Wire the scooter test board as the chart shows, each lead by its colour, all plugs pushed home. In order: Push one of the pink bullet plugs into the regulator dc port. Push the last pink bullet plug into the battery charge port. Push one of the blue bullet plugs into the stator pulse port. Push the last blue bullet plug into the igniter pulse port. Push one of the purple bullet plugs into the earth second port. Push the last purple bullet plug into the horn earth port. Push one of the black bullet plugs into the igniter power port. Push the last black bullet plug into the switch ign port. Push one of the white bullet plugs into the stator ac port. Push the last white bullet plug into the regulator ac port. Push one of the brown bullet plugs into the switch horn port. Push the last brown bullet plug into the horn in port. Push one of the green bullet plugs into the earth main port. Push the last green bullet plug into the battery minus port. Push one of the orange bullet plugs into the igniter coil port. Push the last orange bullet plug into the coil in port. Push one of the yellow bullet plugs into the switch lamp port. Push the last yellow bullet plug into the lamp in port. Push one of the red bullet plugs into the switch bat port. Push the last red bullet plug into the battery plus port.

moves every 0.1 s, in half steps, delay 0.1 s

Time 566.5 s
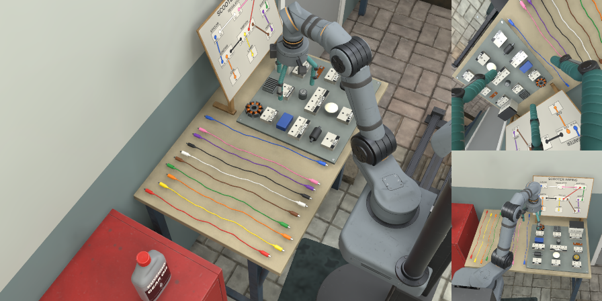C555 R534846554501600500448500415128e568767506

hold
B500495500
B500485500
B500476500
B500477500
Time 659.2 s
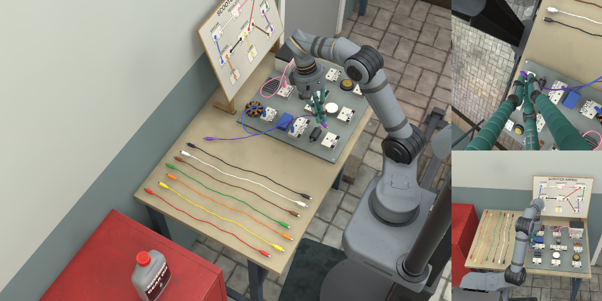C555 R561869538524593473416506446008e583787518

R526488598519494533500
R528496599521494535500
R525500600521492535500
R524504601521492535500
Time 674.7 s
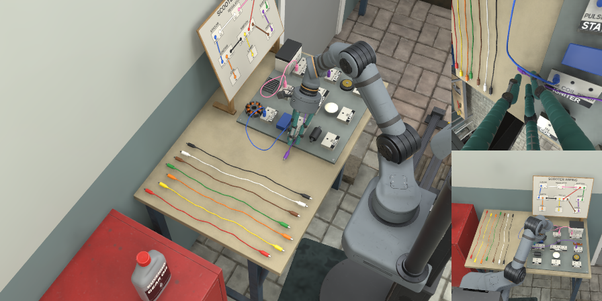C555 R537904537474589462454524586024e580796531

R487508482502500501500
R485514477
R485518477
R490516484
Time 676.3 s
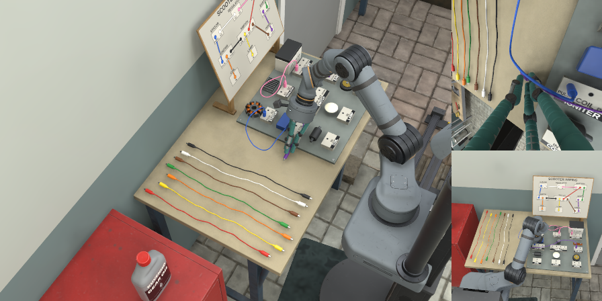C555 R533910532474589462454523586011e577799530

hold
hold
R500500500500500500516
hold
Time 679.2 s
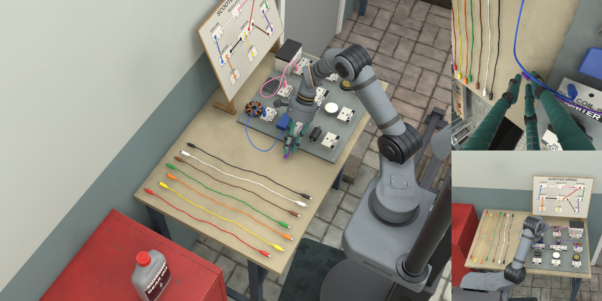C555 R533909531473588461453523585024e577799531

R500504500
hold
R502500501500500500488
hold
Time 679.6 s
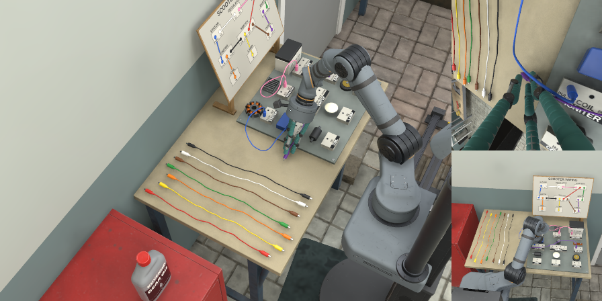C555 R533910532473588461453523585021e576799531

R500500500
hold
R500500500500500500497
R500500500
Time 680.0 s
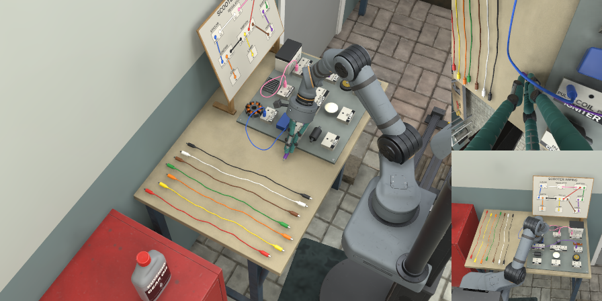C555 R533910532473588461453523585009e576799531

hold
hold
hold
R500500500500500500515
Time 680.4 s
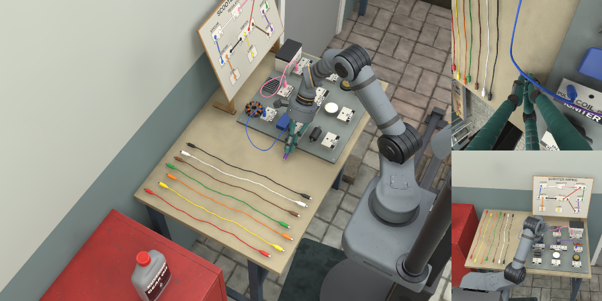C555 R533910532473588461453523585008e576799531

hold
hold
hold
hold
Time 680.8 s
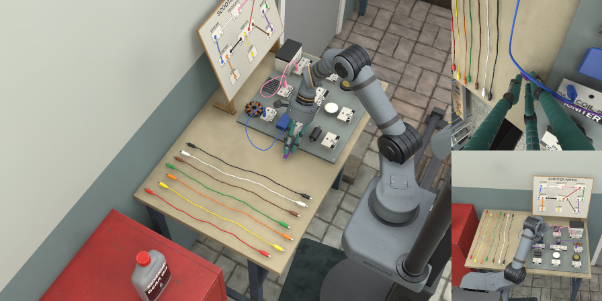C555 R533910532473588461453523585024e576799531

hold
R502496501
R502488504
R507480511
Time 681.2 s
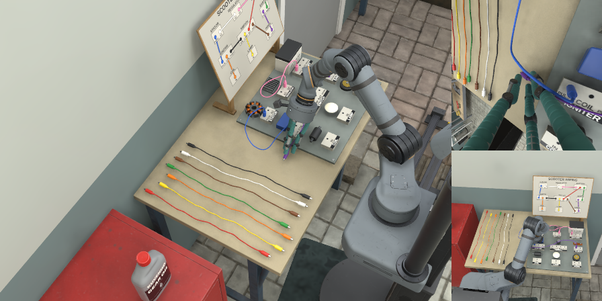C555 R533910532473588461453523585024e576799531

R512472523
R517476527
R514486521
R507494513
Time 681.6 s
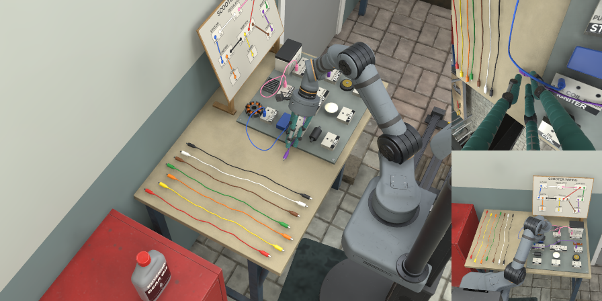C555 R536905536473588461453523585023e580797531

R503498505
hold
hold
hold
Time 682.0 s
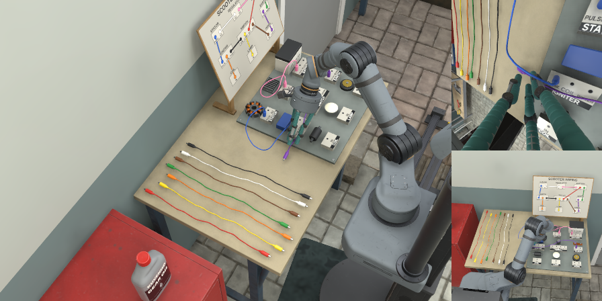C555 R537904537473588461453523585024e580797532

R492504491500498500500
R485510480498496499500
R483516473500496497500
R484520475501496498500
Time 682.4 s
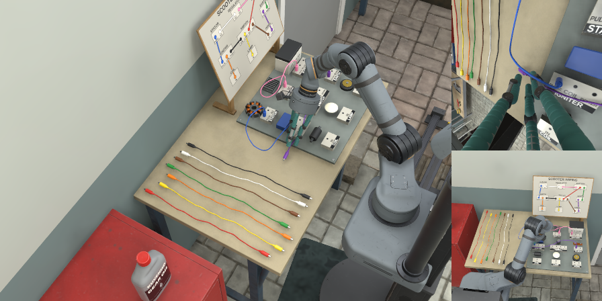C555 R535905536474588460452524584024e579798532

R488518483
R493512492
R498508496
R500508500500500500497
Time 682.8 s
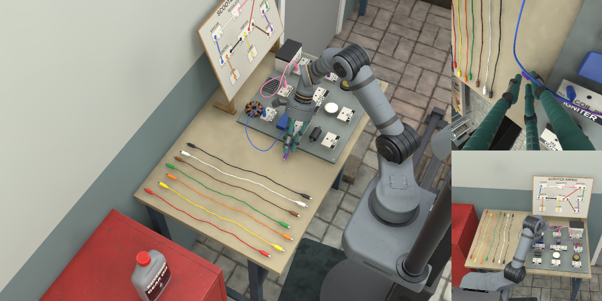C555 R533909532475588460450524583023e575799531

R500508500
R500506500
hold
hold
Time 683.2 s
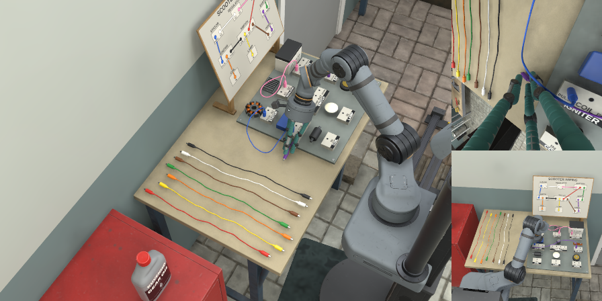C555 R533910531475588460450524583021e575800531

R500500500500500500488
hold
R500502500
hold
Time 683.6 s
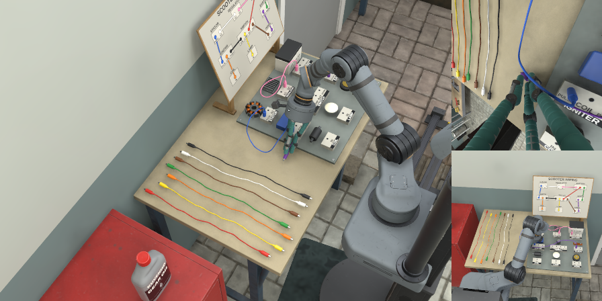C555 R533910531475588460450524583010e575800531

hold
hold
hold
hold
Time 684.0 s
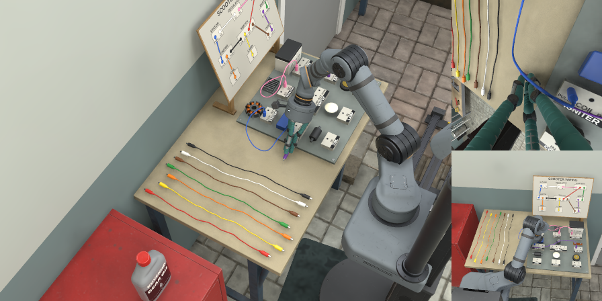C555 R533910531475588460450524583009e575800531

hold
hold
hold
hold
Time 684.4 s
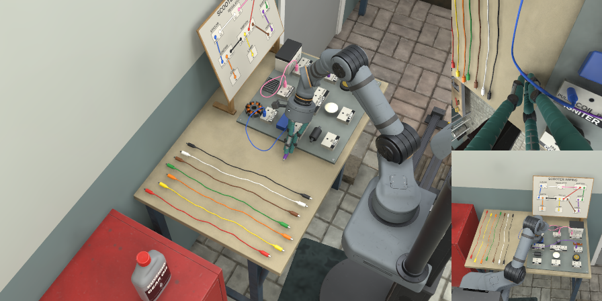C555 R533910531475588460450524583009e575800531

hold
hold
hold
R500484500
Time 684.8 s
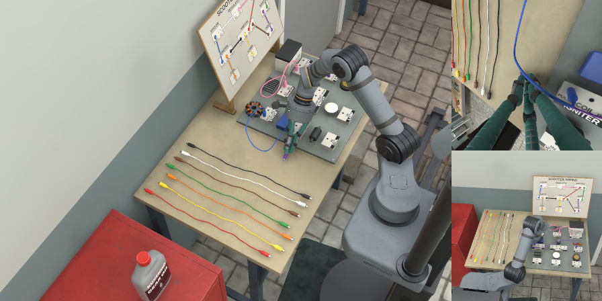C555 R533910531475588460450524583009e575800531

R502464501
R511436509503496503500
R519410518505492507500
R531394528512482514500e565452467
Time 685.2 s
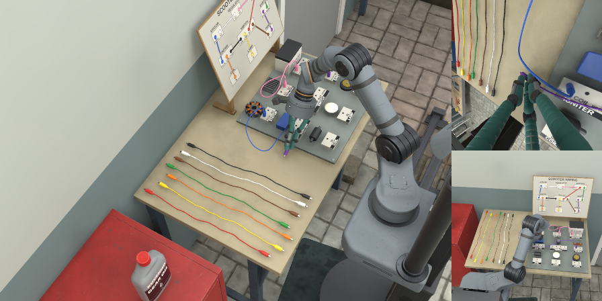C555 R533903532475589461449522583009e578795529

R544390538519470521500
R555396547526462526500
R560412553531456528500
R568432562534452528500
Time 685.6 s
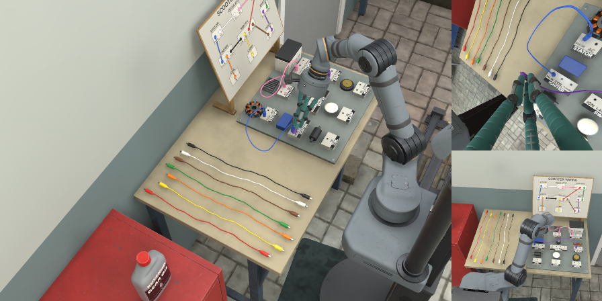C555 R542879540469590468432502573009e593784520

R579450571536452526500
R584468578537452524500
R587482580541452523500
R586494582542452521500
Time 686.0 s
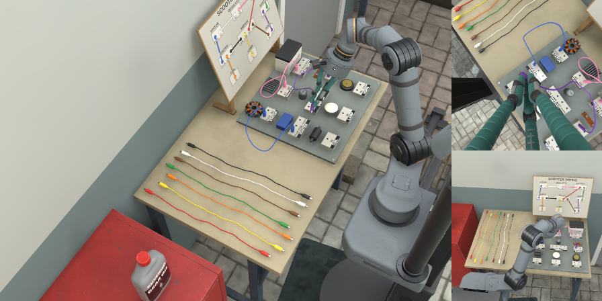C555 R559868555460590481414470541009e608781518

R587502583543454519500
R589506584546454516500
R586506585547454515500
R584510583548456510500
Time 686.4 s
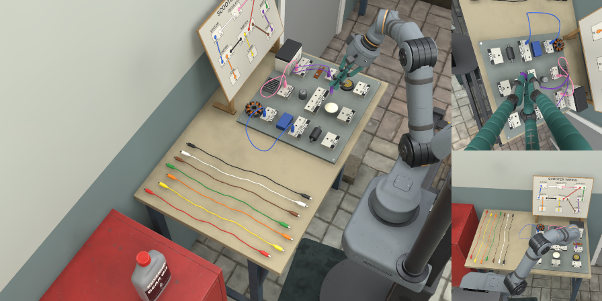C555 R578867573452587494413451496009e622784522

R586518585549458509500
R586528585551458507500e551538539
R582542584547460505500
R573564579540468501500
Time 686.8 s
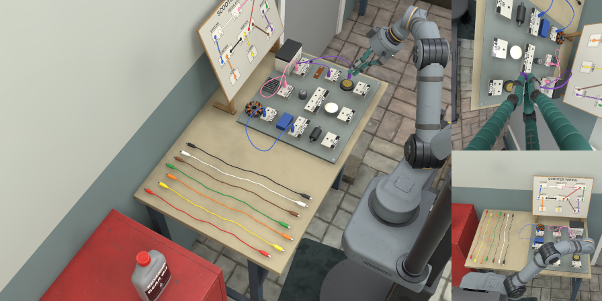C555 R597871591445583507426455451009e634792530

R566580568532478502500
R545580546520488501500
R523570526511496499500
R505550509
